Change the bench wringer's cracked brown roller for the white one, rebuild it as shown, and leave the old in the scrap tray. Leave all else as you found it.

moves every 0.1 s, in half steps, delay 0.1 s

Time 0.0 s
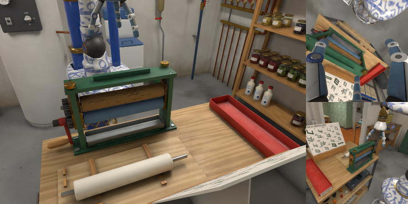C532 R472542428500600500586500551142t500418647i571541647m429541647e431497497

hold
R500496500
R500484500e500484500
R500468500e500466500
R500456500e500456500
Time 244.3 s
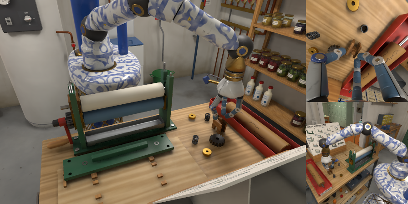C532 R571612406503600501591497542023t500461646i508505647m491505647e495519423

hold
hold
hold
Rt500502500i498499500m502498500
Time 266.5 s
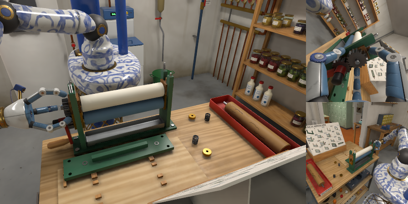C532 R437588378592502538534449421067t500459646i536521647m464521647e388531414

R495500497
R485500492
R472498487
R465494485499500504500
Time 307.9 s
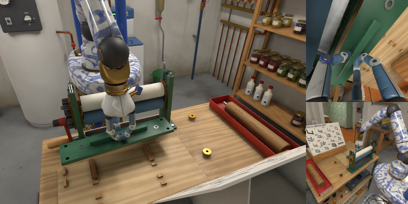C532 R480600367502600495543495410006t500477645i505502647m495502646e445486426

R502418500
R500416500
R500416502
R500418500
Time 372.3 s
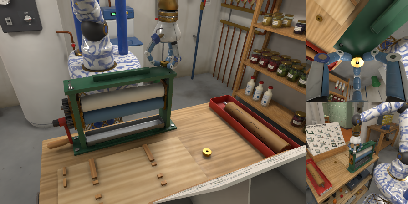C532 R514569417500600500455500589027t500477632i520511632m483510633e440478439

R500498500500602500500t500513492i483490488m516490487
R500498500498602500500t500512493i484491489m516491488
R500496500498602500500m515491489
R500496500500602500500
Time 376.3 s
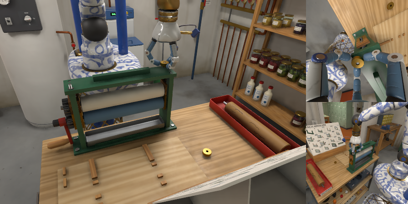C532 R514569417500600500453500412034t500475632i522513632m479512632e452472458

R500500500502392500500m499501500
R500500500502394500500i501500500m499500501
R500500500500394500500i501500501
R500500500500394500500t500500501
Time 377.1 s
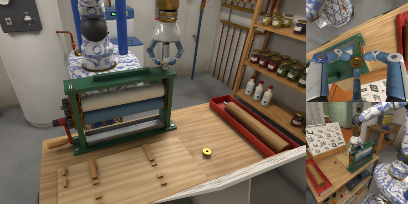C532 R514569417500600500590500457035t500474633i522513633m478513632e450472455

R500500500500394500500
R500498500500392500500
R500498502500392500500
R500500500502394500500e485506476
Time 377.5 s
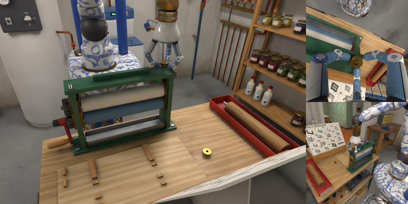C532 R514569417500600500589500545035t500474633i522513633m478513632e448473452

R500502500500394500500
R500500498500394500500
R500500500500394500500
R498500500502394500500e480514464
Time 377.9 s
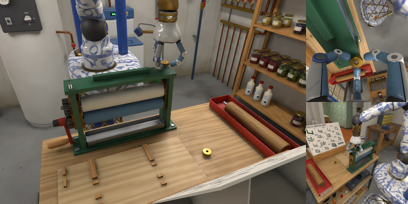C532 R514569417500600500539500592035t500474633i522513633m478513632e445474448

R498500500502394500500
R500500500500394500500
R500500500500396500500
R500500500500414500500
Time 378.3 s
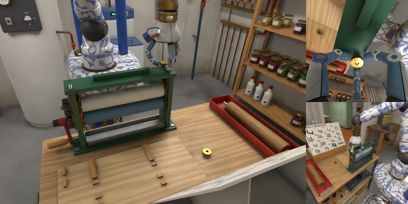C532 R514569417500600500460500592035t500474633i522513633m478513632e441477440

R500500500500436500500
R500500500500466500500
hold
hold
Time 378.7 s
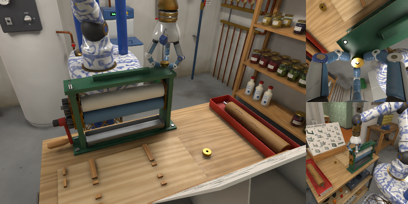C532 R514569417500600500421500562035t500474633i522513633m478513632e438481433

Rt500503500i497498500m502499500
R500500502500502500500t500505500i495497500m504498500
R500500502500512500500t500505500m504498500
R500500500500526500500t500504500i499500500m504498500
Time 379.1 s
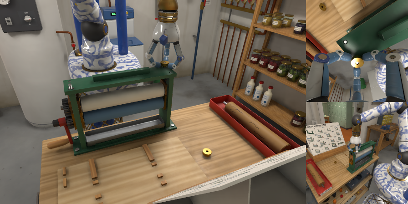C532 R513569417500600500422500563029t500478633i520511633m480512632e438481433

R500500500500548500500t500498499m504498500
R500500500500570500500t500498499m502499500
R500500502500588500500t500505496i490494494m507495495
R500498500498598500500t500513493i483490488m514491489
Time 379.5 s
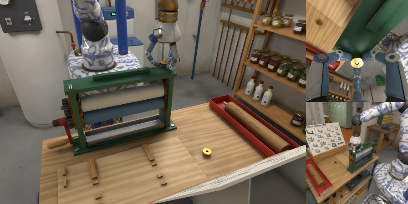C532 R514569417500600500455500589027t500477632i520511633m483510633e440478438

R500498500498602500500t500517490i478488483m519488483
R500498500500604500500
R500496500500604500500t500515491i480489485m518489485
R500496500498602500500i481489485
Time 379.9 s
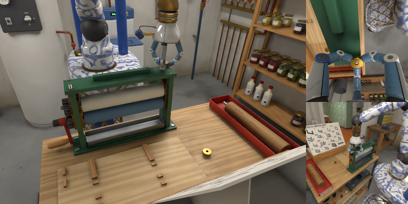C532 R514570417500600500540500592022t500480631i517510632m484509631e446474448

R500496500498602500500
R500496502500604500500
R500496502500604500500
R500496502498602500500
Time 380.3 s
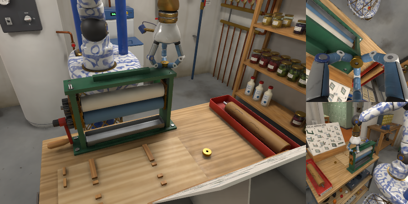C532 R514570417500600500593500537022t500480632i516510631m484509631e449473452

R500496502498602500500
R500496502500604498500
R500496502500604500500
R499496504500602500500
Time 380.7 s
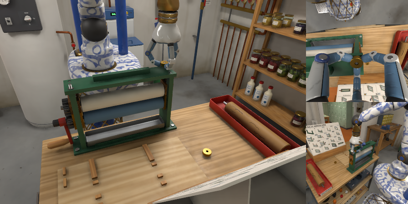C532 R514570417500600500595500470022t500480632i516510631m484509631e450472454

R501496504498602500500
R501496504498604500500
R501496504498604500500
R501496502498604500500
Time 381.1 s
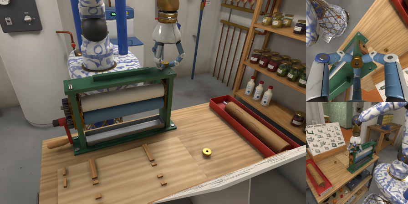C532 R513570417500600500546500411022t500480632i516511631m484509631e451472456

R501496502500602500500
R501496502500602500500
R501496502498602500500
R503496503498604500500
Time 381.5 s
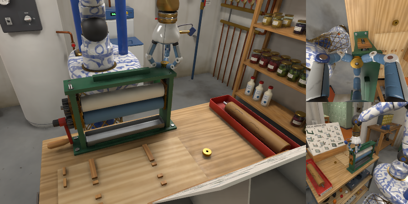C532 R513570417500600501471501404022t500480632i516511631m484510631e452472458

R503496503498604500500
R503496503498602500500
R503496503500602500500
R501496502500600500500
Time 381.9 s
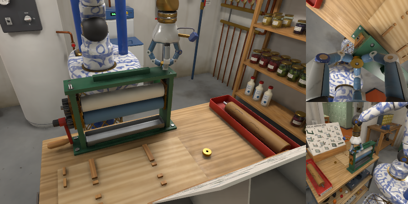C532 R513570417500600501408500462022t500481631i516511632m484510631e453472459

R501496502500584502500
R503496503498564501500
R502496500498536500500
hold
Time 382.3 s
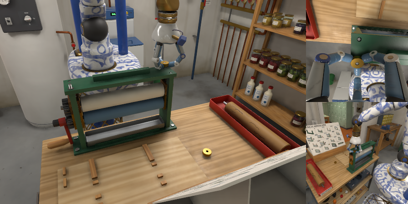C532 R513570417500600500400500508022t500481631i517510632m485511631e454472460

hold
R502496500500508500500
R502496500500516500500
R502496500500518502500
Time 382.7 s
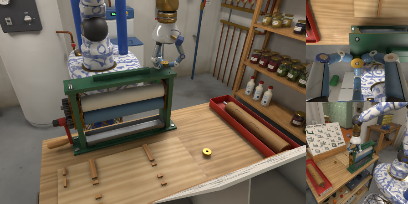C532 R513570417501600500401500514022t500481632i517510632m485511631e454471460

R502496500500518502500
R502496500500520500500t500514490i480489485m518488485
R502496500500520500500
R502496500500520500500
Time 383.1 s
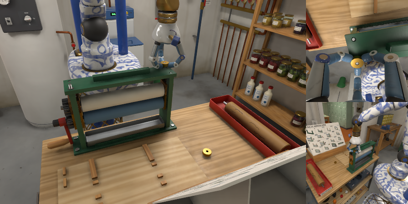C532 R513570417500600500405500531022t500481631i517510632m485511631e454472460

R502496500500518500500
R502496500500510500500
R502496500500504500500
hold
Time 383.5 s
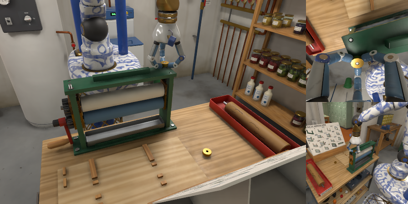C532 R513570417500600500408500539022t500481631i518510632m485511631e454472460

hold
R502496500500498500500t500507495i488494493m509493493
R502496500500494500500t500501500i499500500m501500500
R502496500500476500500t500499500i500500501m499500500
R500496500500452500500t500498500i500500499m499500500e494500492
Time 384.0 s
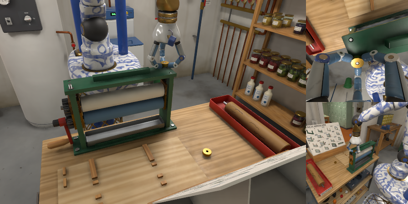C532 R514570417500600500407500536025t500480632i519511633m485512632e454471460

R500498500500426500500t500498499i501500499m499500499
R500500500500408500500t500497499m498501499
R500500500500400500500t500496500i503501499m496502499
R500500500502398500500t500497501i503501499m495502500
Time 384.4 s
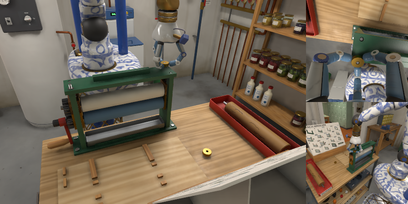C532 R514569417500600500401500488029t500477631i520512633m482512632e453471459

R500500500502398500500m496501501
R500500500500398500500i501500500m498500501
R498500500500398500500m499499501
R498500500500398500500
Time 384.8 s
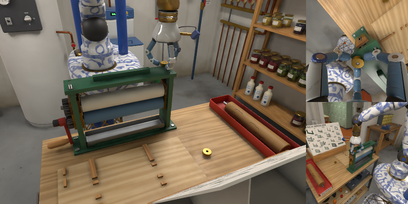C532 R514570417500600500438500422036t500474632i523513632m478514632e452472458

R500500500500398500500
R500500500500398500500
R500500500502398500500
R500500500502402500500
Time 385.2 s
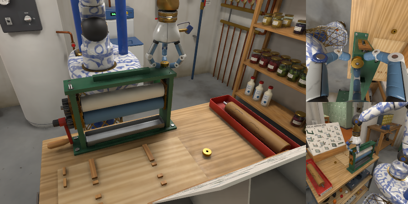C532 R513570417500600500520500402036t500474632i523513632m477513633e452472457

R500500500500416500500e493502488
R500500500500438500500
R500498498500466500500
R500498500
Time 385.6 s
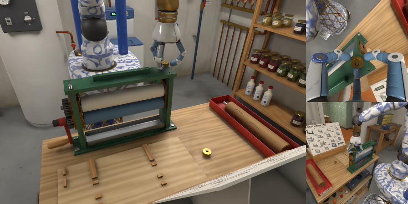C532 R513570417500600500566500425036t500474632i523513632m477513633e450472456

hold
R500500500500500500500
Rt500503501i498499501m503499500
R500500500t500505501i496498501m505497500
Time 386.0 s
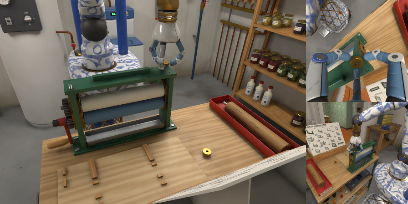C532 R514570417500600500570500429036t500474632i523513632m477513633e450472456

R498500500500504500500t500504500i496498500
R498500500500512500500t500504500i495498500m505497500
R500500500500526500500t500499500i495498500m500500499
R501500502500548500500i495498500
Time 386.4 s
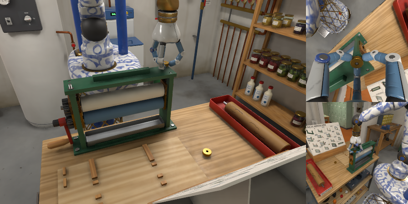C532 R513570417500600500567500426027t500479633i519511633m481511633e450472456

R501500502500568500500t500502498i496498498m505496497
R498500500500582500500t500509495i489494492m513491492
R498498500500590500500t500514491i483491485m520486485
R498498501500592500500t500515490i480490483m521484483
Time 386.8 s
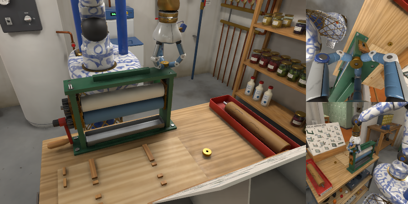C532 R514570417500600500518500402024t500480632i517507632m484514632e452472457

R500498502498592500500i479492484m518483484
R500496502498592500500i478495485m515481485
R497496503500592500500t500513492i479498487m513478485
R497496503500592500500i478500487m512476485
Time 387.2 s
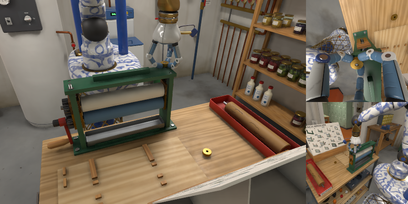C532 R514570417500600500459500409021t500481631i517501630m489518631e452472458

R497496503498592500500
R499496504498592500500i477502487m510474485
R499496506500592500500
R496494509500580500500i480507489m508471484
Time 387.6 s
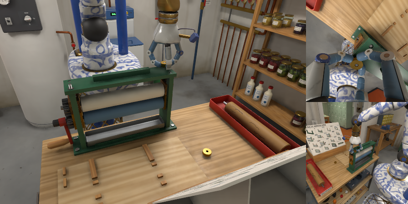C532 R514570416500600501407500463020t500482630i514497629m493520630e454472458

R496494509498562500500t500513492i481510490m505469484
R499494514498536500500t500516491i482499488m511477486
hold
hold
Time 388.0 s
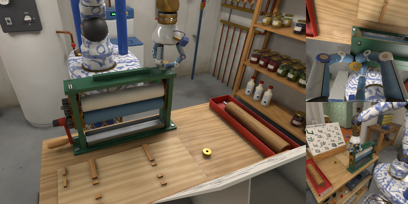C532 R513570415501600501400501499016t500483631i512498627m497519629e454472459

R499494514500500502500
hold
hold
R501496515498510501500
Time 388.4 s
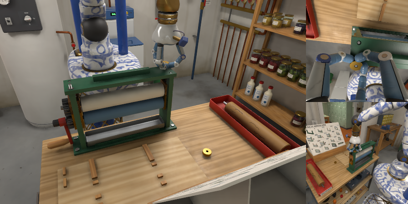C532 R514570415500600501400500501016t500483631i512496628m501519628e454472459

R501496515498520501500
R501494515500524502500
R499494514500526502500
R499494514498526501500
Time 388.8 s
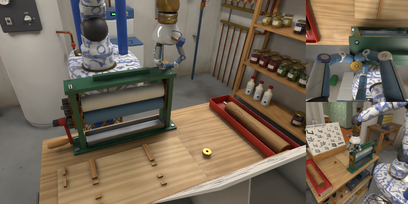C532 R514570416500600501401500516017t500483631i512495627m504519627e454472459

R501494515498526501500i482502490m502478491
R500494516500526502500
R502494517500524502500
R502494517498516501500
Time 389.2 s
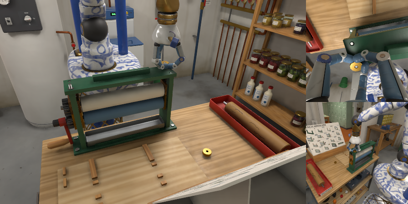C532 R513570415500600501406500533015t500485631i510493627m505518626e454472459

Rt500518490i482502489m504477490
hold
hold
R502494517500498502500i482501489m503479490
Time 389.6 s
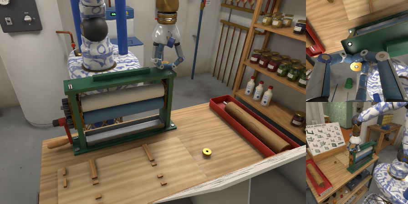C532 R513570415501600500408500540015t500485632i510492627m507517626e454472459

R502496517500492502500t500511492i488504493m498482494
R502496517500474502500t500499498i501511501m485489502
R502496517500452502500t500490501i512518504m474496505
R504496517500424502500t500489502i514519505m472497505
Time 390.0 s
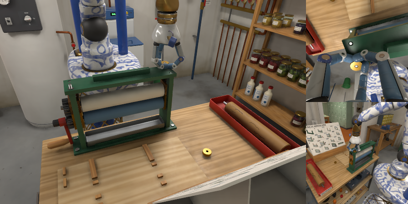C532 R513570415501600500405501533016t500483632i511493628m505518628e454471459

R506496516500402502500t500491501i513517503m472497504
R505498505500392502500t500496499i508511501m481497501
R499500498500390500500t500500499i503508500m495498501
R499500498500390500500t500502499i498500500m502498500e492502490
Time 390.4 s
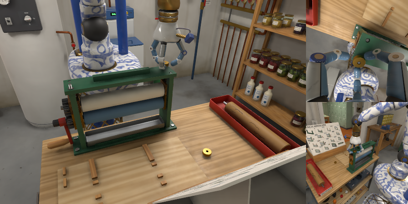C532 R514570418500600500406500466042t500472633i526514633m475515632e454471460

R500500500500392500500t500502500i496497500m505499500
R500500500502392500500i497496500
R500500500502392500500
R500498500500392500500i499499500
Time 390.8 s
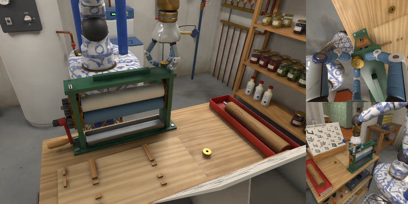C532 R514570417500600500461500408037t500474633i524514633m477513632e452472458

R500498500500392500500
R498500500502392500500
R498500500502392500500
R500500500500392500500
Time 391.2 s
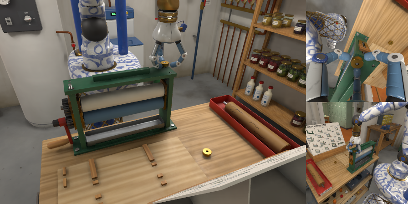C532 R513570417500600500550500413036t500474633i523513633m477513632e451472457

R500500500500392500500e491502487
R500500500502392500500
R500498498502392500500
R500498500500392500500
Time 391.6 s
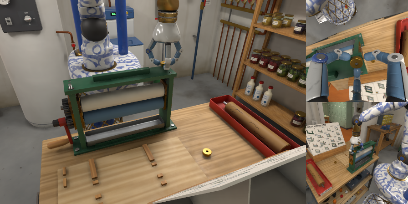C532 R514570417500600500597500477036t500474633i523513633m477513632e449472454

R500500502500392500500
R500500500500392500500
R500500500500392500500e486506480
R500500500500392500500
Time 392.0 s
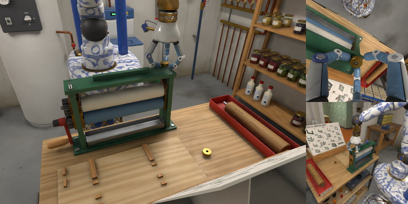C532 R514569417500600500583500556036t500474633i523513633m477513632e447473451

R498500500500392500500
R500500500500392502500
R500500500500392502500
R500500500502392500500
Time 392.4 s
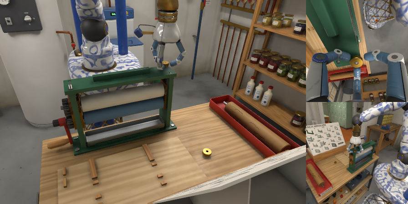C532 R514569417500600500516500599036t500474633i523513633m477513632e444475446

R498500500502396500500e476518457
R500500500500414500500
R500500500500436500500
R500500500500466500500
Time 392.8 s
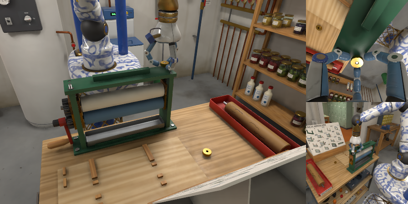C532 R513569417500600500453500588036t500474633i523513633m477513632e441478439

R500500500500490500500
hold
hold
Rt500502500i498498500m502499500
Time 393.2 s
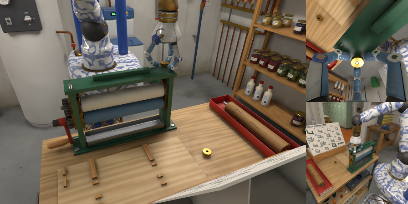C532 R514569417500600500440500580036t500474633i523513633m477513632e440479437

R500500500500502500500t500504500i496497500m504498500
R500500500500512500500t500504500i496497500m504498500
R500498500500526500500t500504500i496498500m504497500
R500498500500548500500t500503500i500500499m504497500
R500500500500570500500t500498499i500501499m504497500
